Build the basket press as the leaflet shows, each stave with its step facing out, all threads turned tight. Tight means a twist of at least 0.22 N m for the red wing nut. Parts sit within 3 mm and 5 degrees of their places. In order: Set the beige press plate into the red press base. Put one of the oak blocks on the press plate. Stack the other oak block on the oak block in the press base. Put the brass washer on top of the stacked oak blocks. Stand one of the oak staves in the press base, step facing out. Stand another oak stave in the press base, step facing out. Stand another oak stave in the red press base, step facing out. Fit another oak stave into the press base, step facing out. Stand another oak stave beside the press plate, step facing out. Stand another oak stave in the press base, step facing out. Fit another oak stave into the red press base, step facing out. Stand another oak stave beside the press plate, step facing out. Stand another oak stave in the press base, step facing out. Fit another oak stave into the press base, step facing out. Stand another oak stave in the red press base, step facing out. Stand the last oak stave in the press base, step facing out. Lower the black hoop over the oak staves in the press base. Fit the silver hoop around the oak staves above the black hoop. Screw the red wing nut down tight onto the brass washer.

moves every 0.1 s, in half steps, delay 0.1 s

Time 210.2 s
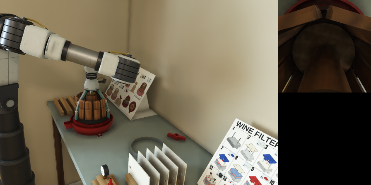C522 R443649539500600500526500403175t500406699i581548699m415550698e488562465

Rt500499500i501500500m499500500
Rt500499500i501501500m499501499
R498498500t500499500i501501500m499501498
Rt500499501i501501500m499501499
Rt500494498i505502498m496502497
Rt500492496i506503496m493503495
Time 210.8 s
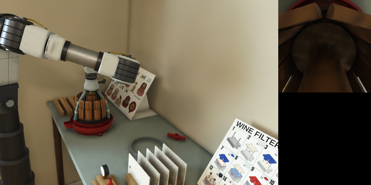C522 R443649539500600500526500403175t500403698i584550699m413551696e488562465

Rt500493496i505502497m495502497
Ri502500499
R498492500
R498466500
R498432500t500501500
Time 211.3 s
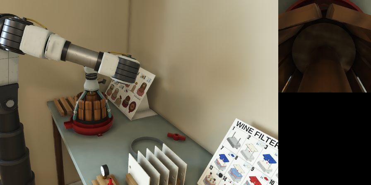C522 R443649539500600500526500403175t500394694i589552696m407554693e488562465

R496398500t500502501
R498376500t500502501e515440493
R509366493t500502501m501499501
R526368482m502499502
R556396461m503498502
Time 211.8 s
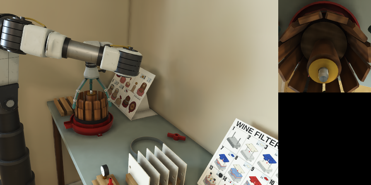C522 R443630539500600500525500403175t500396695i589552696m407554693e490553465

R582428441t500501501i499499501m503498502
R601466429t500502501i496497502m504497502
R612492424500502500500t500508503i488493505m512493505
R614508422t500501500i500501500m501499501
R616514423498504500500t500498499i504503498
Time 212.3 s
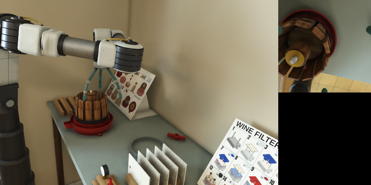C522 R460616528500600500525500403175t500400697i584548698m414550697e490545446

R614516422m495503498
R614516424t500498500
R614516422500504498500
R614516422
R614516422500504498500
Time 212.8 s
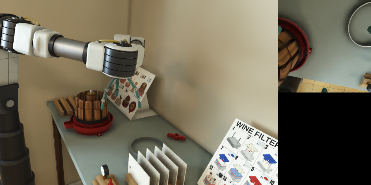C522 R484620513499600499523500403175t500398697i588551696m412551696e485543425

R614518422
R614526424500504498500
R609540426
R597564435
R580588445498502498500
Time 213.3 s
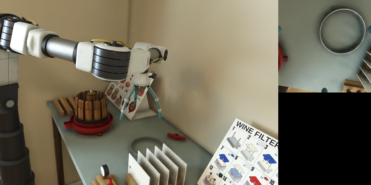C522 R508625497499600500521500402175t500398697i588551696m412551696e480541413

R556610461498502498500e503518508
R534622475e508522519
R515616487500502498500
R505600492
R498564498
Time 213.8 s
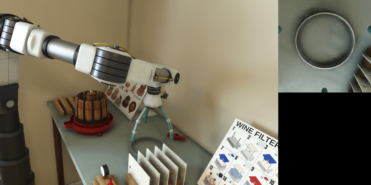C522 R520647489500600499520499402175t500398697i588551696m412551696e481545415

hold
R496508500
hold
hold
hold
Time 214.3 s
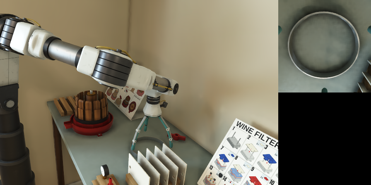C522 R520656488500600499519499402175t500398697i588551696m412551696e481547417

hold
hold
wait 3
R496514502
R494532501
R494546501
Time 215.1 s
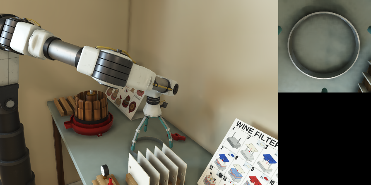C522 R520657488500600499519499402175t500398697i588551696m412551696e481547417

R494546501
R496532500
hold
hold
Rt500504502i497498502m502499501
